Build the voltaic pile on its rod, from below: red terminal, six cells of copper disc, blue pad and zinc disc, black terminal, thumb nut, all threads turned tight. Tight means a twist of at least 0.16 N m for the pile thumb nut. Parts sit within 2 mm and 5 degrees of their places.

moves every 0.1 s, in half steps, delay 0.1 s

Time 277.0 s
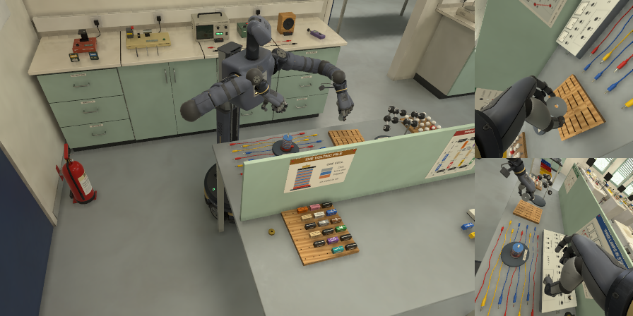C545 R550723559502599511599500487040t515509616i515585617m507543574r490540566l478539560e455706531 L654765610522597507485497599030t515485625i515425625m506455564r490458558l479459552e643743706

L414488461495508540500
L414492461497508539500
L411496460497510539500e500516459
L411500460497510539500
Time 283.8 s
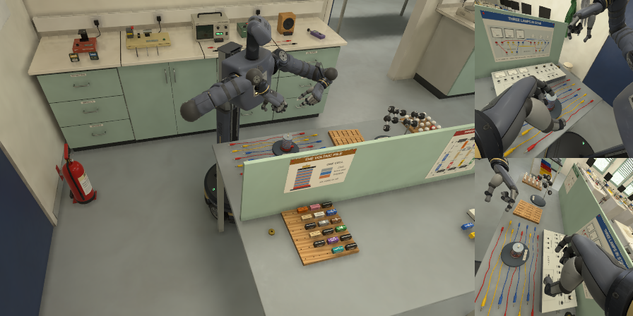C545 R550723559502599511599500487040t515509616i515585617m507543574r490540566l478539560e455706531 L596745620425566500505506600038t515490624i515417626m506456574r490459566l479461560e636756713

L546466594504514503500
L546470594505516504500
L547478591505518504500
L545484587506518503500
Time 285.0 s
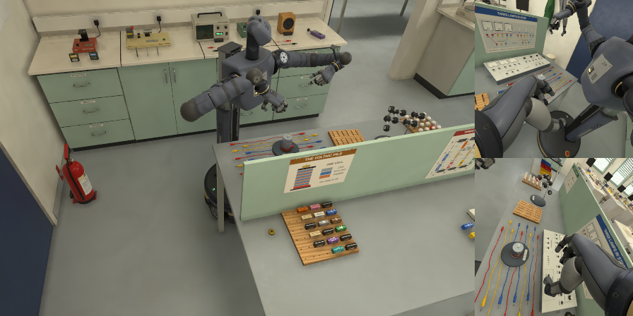C545 R550723559502599511599500487040t515509616i515585617m507543574r490540566l478539560e455706531 L613736656424562520526500597038t515490624i515417626m506456574r490459566l479461560e631744734

B495500486
B490500471
L496498500 B485501456
R491498500 B481501444
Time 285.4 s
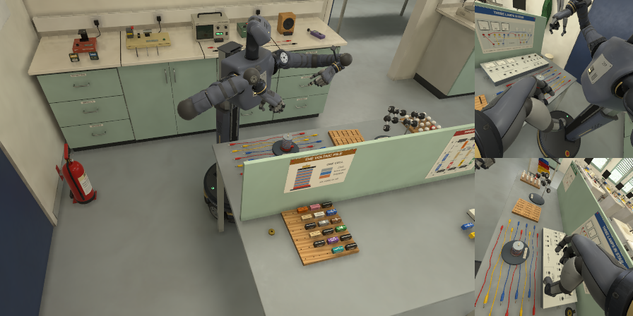C545 R545723559502599511599500483040t515509616i515585617m507543574r490540566l478539560e448706535 L612736653425562523529500596038t515490624i515417626m506456574r490459566l479461560e632744730

L496498500 B478501435
B476502430
L500500500 B475502427
L500500500 B475502428
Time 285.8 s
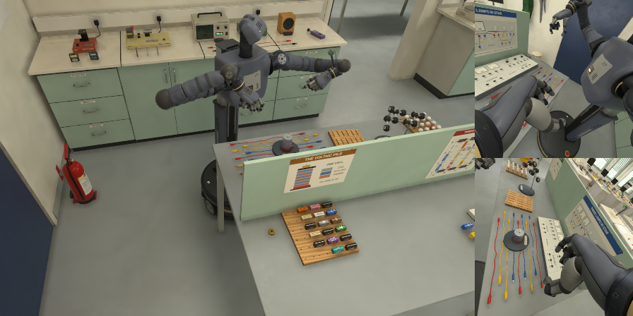C545 R519723562504599510594500465040t515509616i515585617m507543574r490540566l478539560e420706556 L602736642431562537547500588038t515490624i515417626m506456574r490459566l479461560e637744714

B476501433
B479501440
B483501450
B487501462
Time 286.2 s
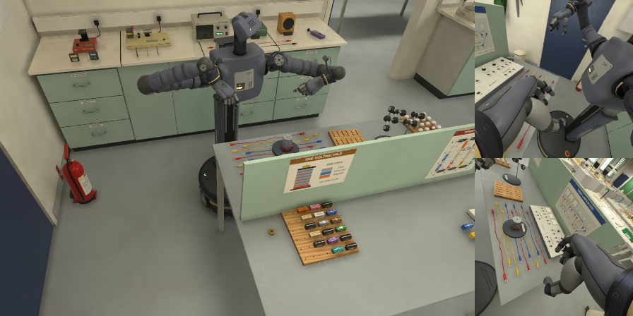C545 R492723571506599509585500447040t515509616i515585617m507543574r490540566l478539560e395706585 L590735632440562550564500577038t515490624i515417626m506456574r490459566l479461560e639745695

B492500477
R503500498
R505500497 L504500500
R505502497
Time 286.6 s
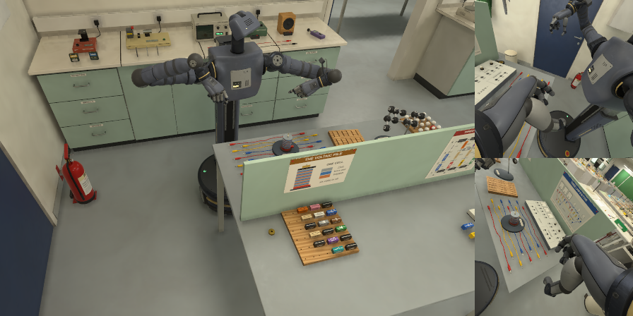C545 R483723576507599509580499440040t515509616i515585617m507543574r490540566l478539560e387706597 L585735629444562554569500572038t515490624i515417626m506456574r490459566l479461560e639745688

hold
hold
R502498487499506498500
R512500468496512497500
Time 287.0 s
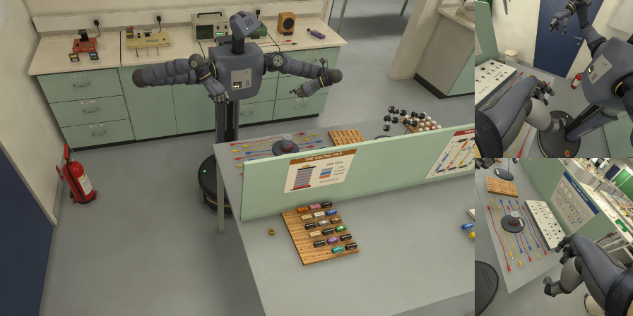C545 R484723575507599509580500441040t515509616i515585617m507543574r490540566l478539560e387706596 L586736629443562554569500572038t515490624i515417626m506456574r490459566l479461560e639744688

R524504441493520495500
R532508418492528493500
R535516407492532491500
R536524404491532489500e527488471
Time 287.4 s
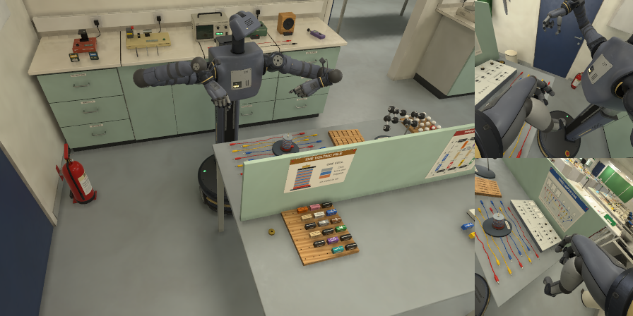C545 R488724563511599504571495430040t515509616i515585617m507543574r490540566l478539560e390704592 L586736629443562554569500572038t515490624i515417626m506456574r490459566l479461560e639744688

R537532406490532487500e527492471
R538538408492532486500e532494468
R537546410494532485500
R535550411497532486500
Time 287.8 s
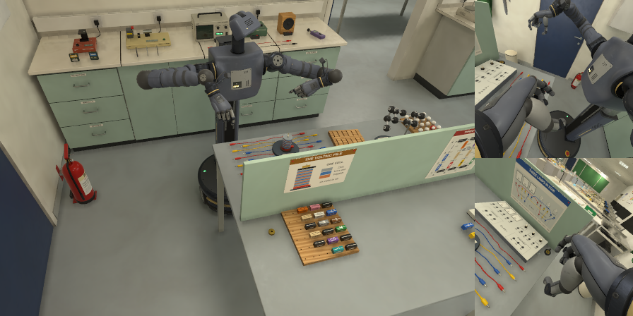C545 R496730543519598496552486416040t515509616i515585617m507543574r490540566l478539560e397702586 L586736629443562554569500572038t515490624i515417626m506456574r490459566l479461560e639744688

R534556414497532486500
R535560416498532485500
R536564420501532486500
R535568423503532485500e553518459
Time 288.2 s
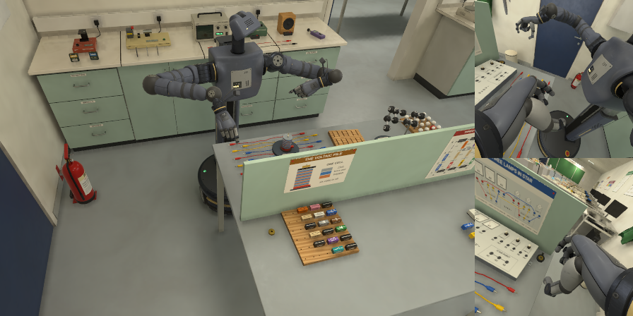C545 R504741524528596489530481407040t515509616i515585617m507543574r490540566l478539560e406704577 L586736629443562554569500572038t515490624i515417626m506456574r490459566l479461560e639744688

R531574425504532486500e558518460
R531576428506532485500
R528580431507532487500
R528582436507532487500
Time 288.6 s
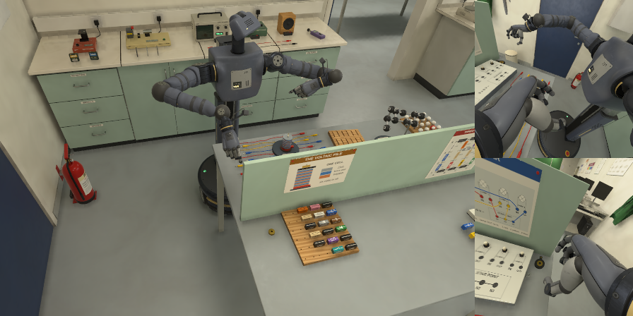C545 R511757508534593486506483402040t515509616i515585617m507543574r490540566l478539560e418708569 L586736629443562554569500572038t515490624i515417626m506456574r490459566l479461560e639745688

R527586439509534488500
R527588441510534490500
R524592445510536490500
R521594452510536490500
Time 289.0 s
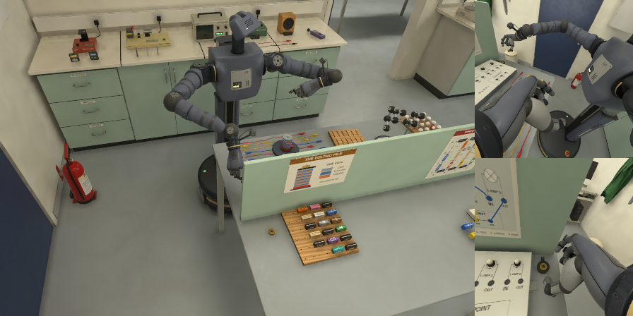C545 R517775495538591484482490402040t515509616i515585617m507543574r490540566l478539560e432718562 L586736629443562554569500572038t515490624i515417626m506456574r490459566l479461560e639744688

R517592461509532492500
R513584470509526495500
R508564482505516497500
R503542494
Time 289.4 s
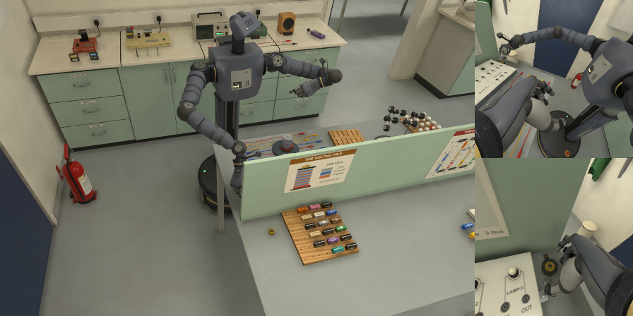C545 R521794486539590482460499408040t515509616i515585617m507543574r490540566l478539560e446729559 L586736629443562554569500572038t515490624i515417626m506456574r490459566l479461560e639744688

R500520500
hold
hold
hold
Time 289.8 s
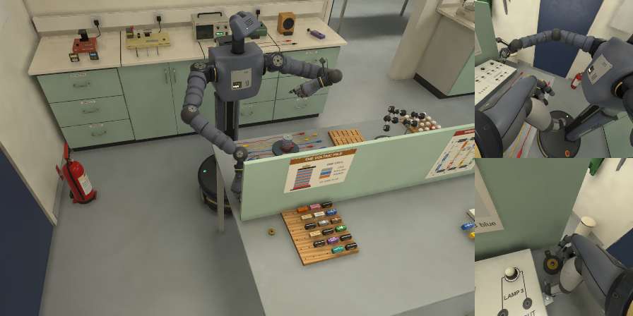C545 R522800485539590482458500409040t515509616i515585617m507543574r490540566l478539560e449732559 L586736629443562554569500572038t515490624i515417626m506456574r490459566l479461560e639745688

hold
R498500501500502500500
hold
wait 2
R498510492
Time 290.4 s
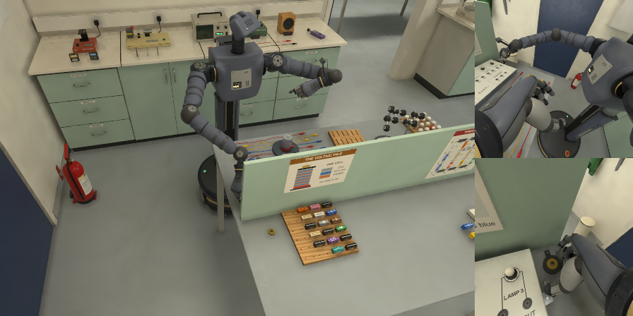C545 R522800485539590481457500410040t515509616i515585617m507543574r490540566l478539560e449732559 L586736629443562554569500572038t515490624i515417626m506456574r490459566l479461560e639745688

R495520487500502500500
R495530487500504500500
R494536490
R496530493
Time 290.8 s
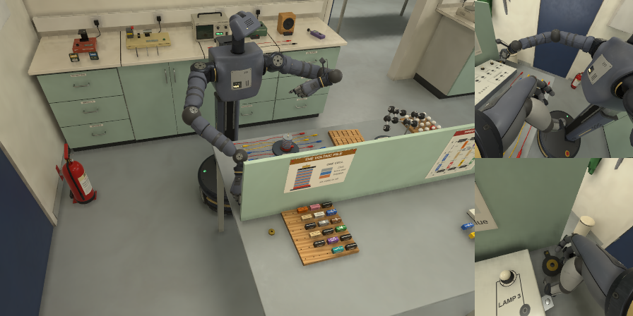C545 R521803483539590481456500410040t515509616i515585617m507543574r490540566l478539560e451735559 L586736629443562554569500572038t515490624i515417626m506456574r490459566l479461560e639745688

R499520498
R500512500
R500508500
hold
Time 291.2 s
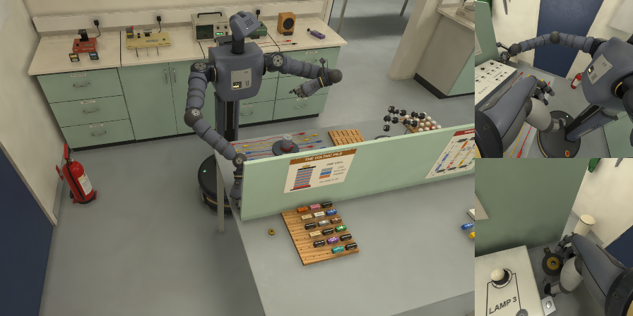C545 R520808482539590481455500411040t515509616i515585617m507543574r490540566l478539560e453737560 L586736629443562554569500572038t515490624i515417626m506456574r490459566l479461560e639745688

hold
hold
R500508500t500499501
R500512500t500502497i500496494
R501516502t500505493i500495493
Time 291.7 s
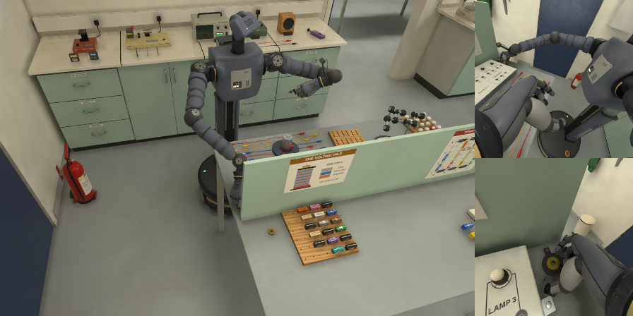C545 R520808482539590481455500411040t516509616i515585617m507543574r490540566l478539560e453738560 L586735629443562554569500572038t515490624i515417626m506456574r490459566l479461560e639745688

R503518501t500505493i501495493
R501514497t500505494i501496495
Rt500504497i501496498
Rt499502499i499500500
